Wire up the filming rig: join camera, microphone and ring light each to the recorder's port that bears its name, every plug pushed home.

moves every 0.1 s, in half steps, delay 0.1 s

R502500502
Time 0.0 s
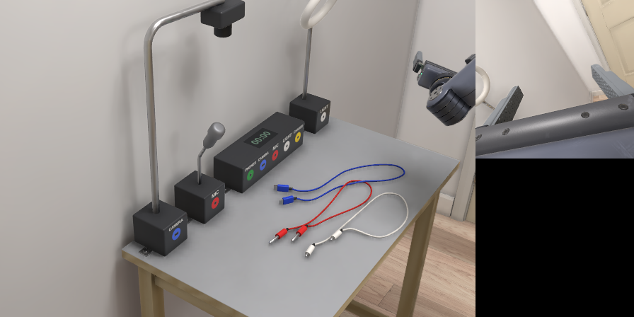C533 R625675624522507597593528476110e657599563

B501504500
B502514500
B504527500
B507540500
B509550499
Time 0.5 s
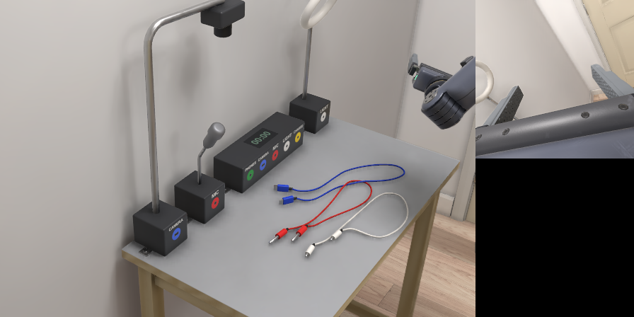C533 R617675617522508597593528476110e650599556

B509557499
B509559500
B510560500
B510557499
B509551499
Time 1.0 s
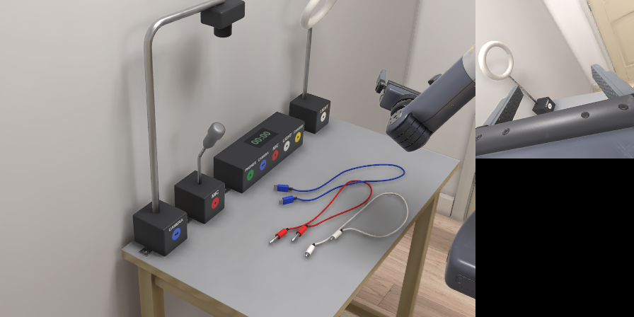C533 R596675596523507597593528476110e631599538

B507542500
B505529500
B502517500
hold
hold
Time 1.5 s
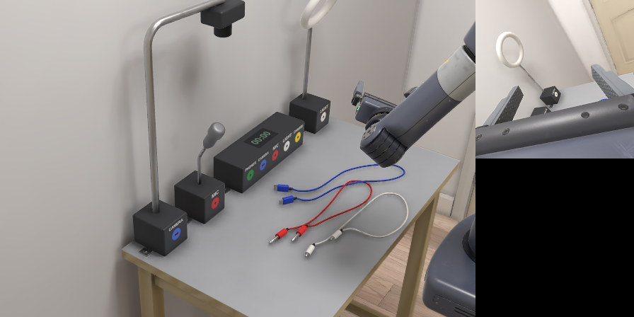C533 R583675584523507597593528476110e616599524

hold
hold
hold
hold
hold
E493502
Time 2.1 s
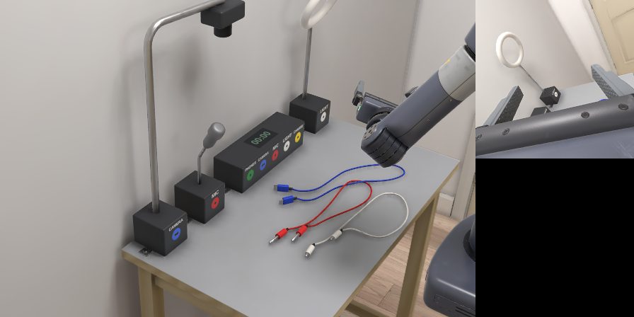C533 R584675585523507597593528476110e616599524

E471509
E439519
E407530
E386537
E384537
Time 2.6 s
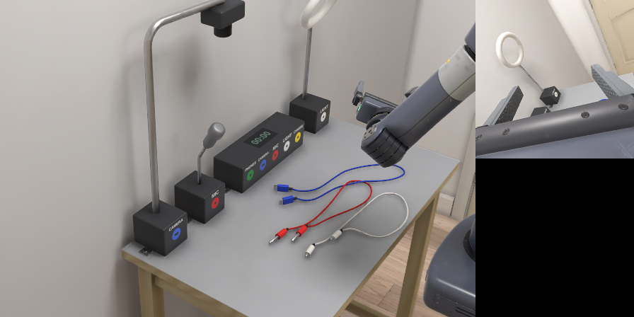C533 R584675585523507597593528476110e616599524

E399532
E430522
hold
hold
hold
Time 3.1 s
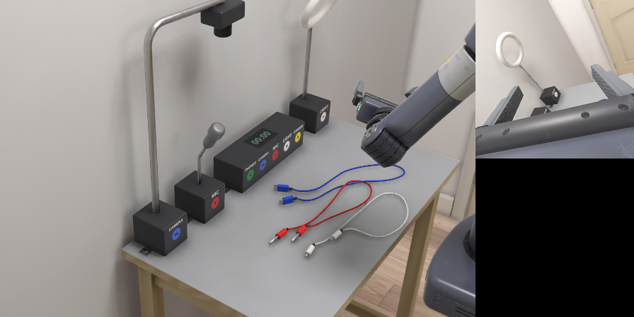C533 R584675585523507597593528476110e616599524

hold
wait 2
R500500500500500500460
R497504497494504498460
R492508494485508496460
R485516487475512493460
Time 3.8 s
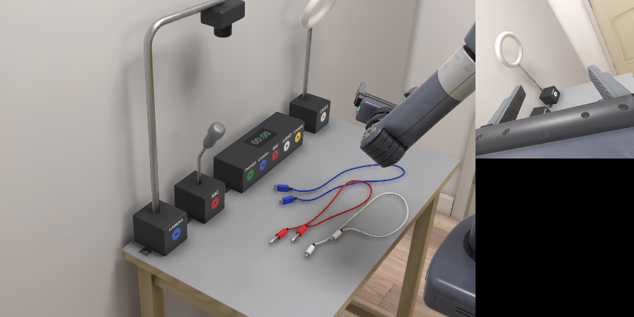C533 R583676584525510596593526473092e616599524

R478524482463518488460
R469532477453522488460
R465538474446524490460
R462542474441522493468
R460544473440520497500
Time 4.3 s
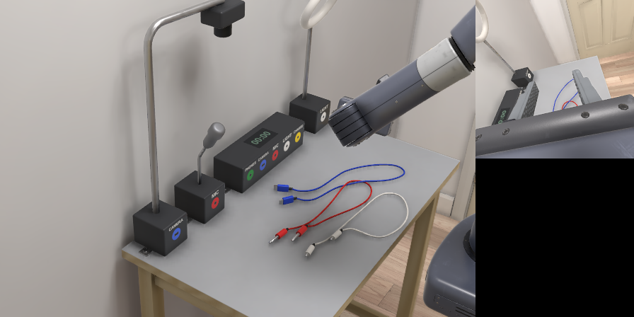C533 R575684578544543579587502450047e610601526

R458548473441518503500
R454552470438518509500
R453554472439516515500
R450556472441514521500
R449560474446514528500
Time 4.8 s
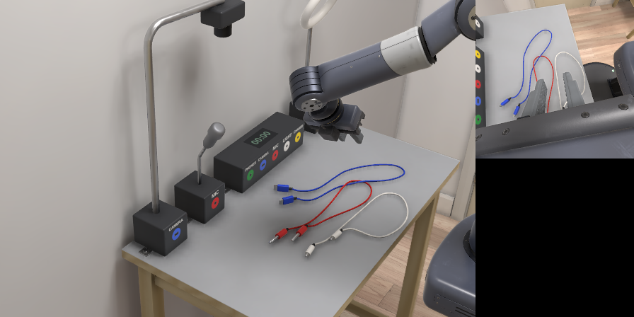C533 R562698570549580535579476443029e602605532

R446566471448514532500
R443570472453512539500
R439574473456514544500
R439576473464516548500
R436580474470518553500
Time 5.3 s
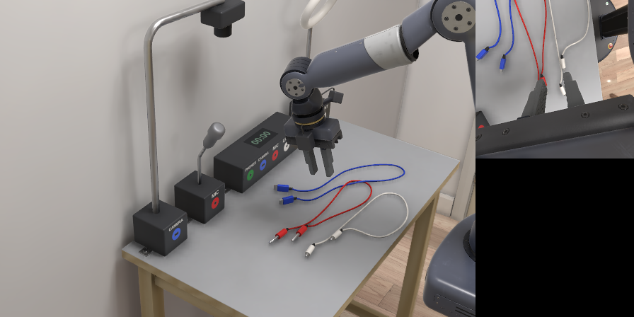C533 R546717563519598490580479444029e597609542

R442574476478518549500
R450562482484516541500
R465546486490512531500
R481530492494508521500
R494514495497504510500
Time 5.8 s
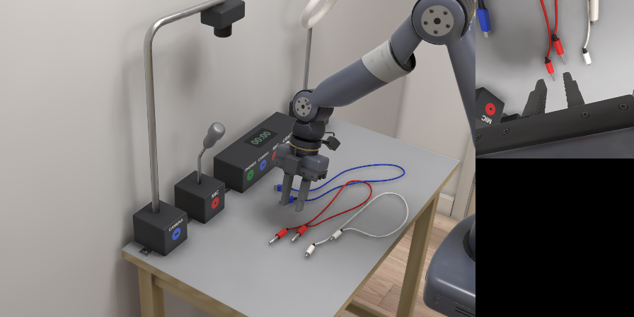C533 R532733558480595474576498435029e593613547

R500504497500502503500
hold
hold
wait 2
R504498501
hold
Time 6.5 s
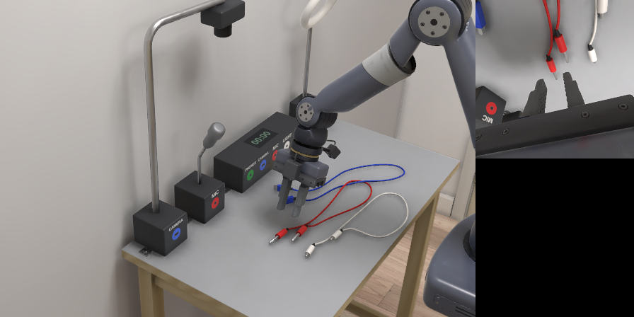C533 R532735558477594474575500434029e592613547

R503498500
hold
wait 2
R502506501
R500516500
R497530500
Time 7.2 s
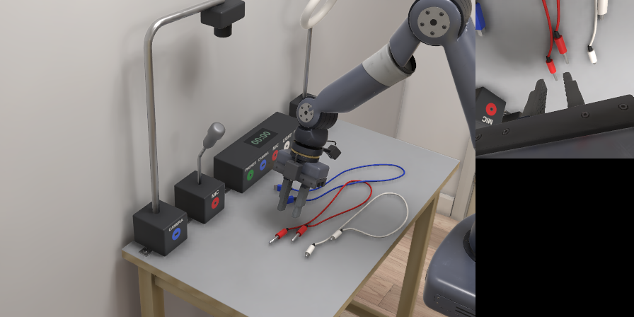C533 R532736558477594474575500434029e591614548

R494540501500502500500
R494540501
R494534498
R495526496
R498522493
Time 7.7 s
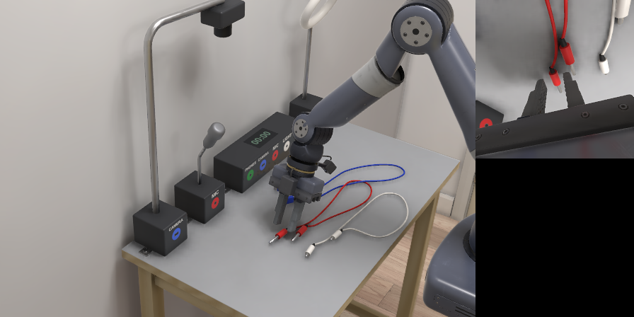C533 R530746558477594474574500433029e585620550

R498514496
R500510497
hold
R501500498
R501498498500500500471
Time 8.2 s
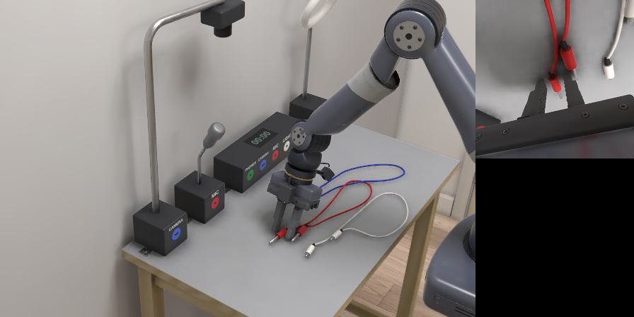C533 R529749557477594475574500433029e583621551

hold
R502498501
hold
hold
hold
R503492500
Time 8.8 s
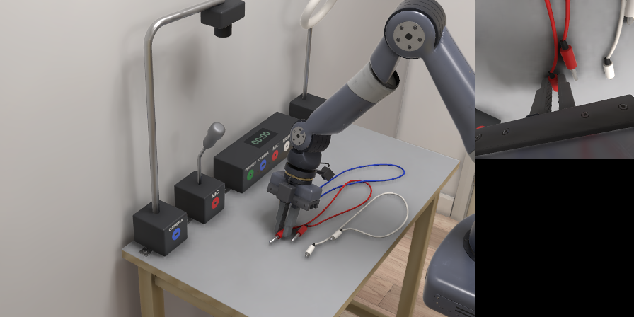C533 R529749557477594475574500433012e583621551

R503482500
R499472502499506502500
R493466502499516502500
R487464503500528500500
R482466503500538500500
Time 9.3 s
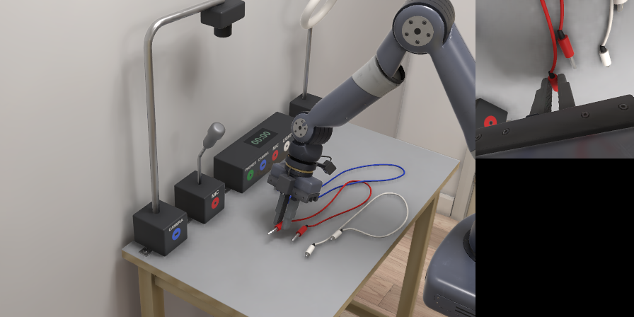C533 R528742557474594477566500425012e587617548

R475474505500550500500
R470482509500558500500
R470486509500558500500
R470488509502560501500
R470492509502562501500
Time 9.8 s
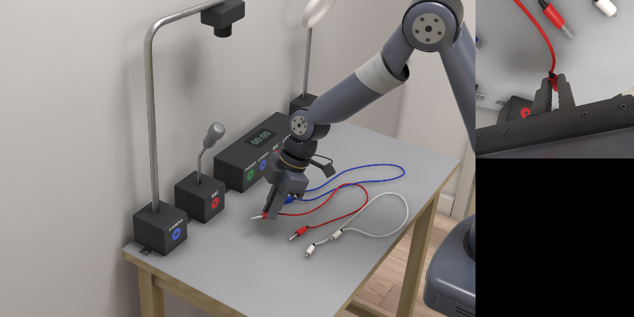C533 R520737559466594493520500402012e588615543

R468496507500562500500
R471500507500560500500
R470500509500560500500
R470502509499560502500
R470506512500558503500
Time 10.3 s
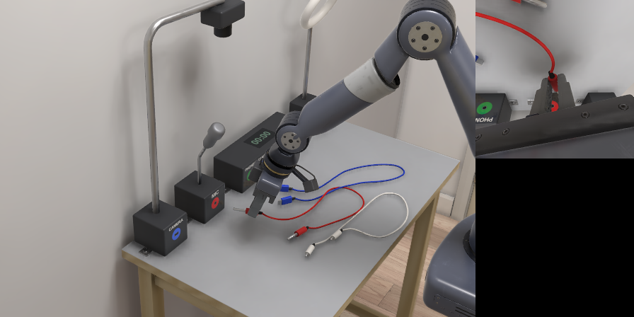C533 R511737561468594512464500407012e583617538

R473508511502546501500
R477510509500534500500
R485508509500520500500
R492504506500510500500
R497500503
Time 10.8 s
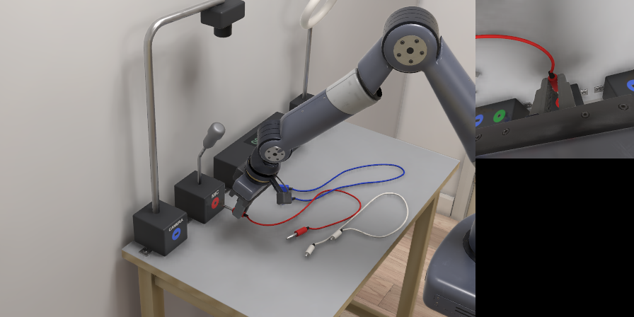C533 R505739564472594521441501419012e578622537

R500500503499502502500
R502498501
R503498500
hold
R499500504
R494500508
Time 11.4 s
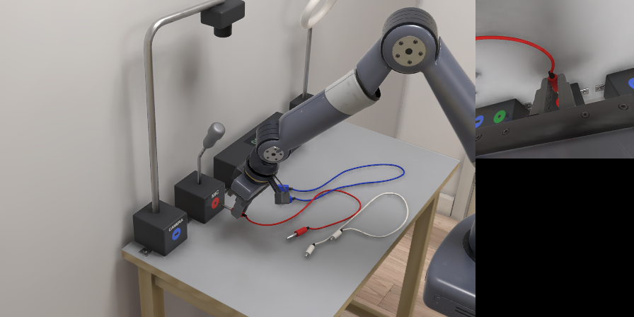C533 R505740564472594521440500420012e577622537

R491502511
R489502514500498500500
R487500513
R485498511
R484498513
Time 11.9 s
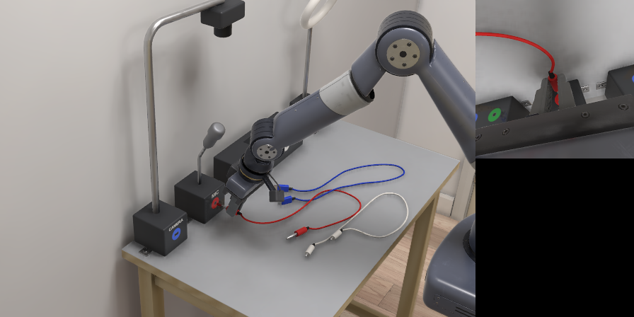C533 R501740567472594521440500420012e576624539

R485498516
R480496515
R481496513
R480496515
R480498515
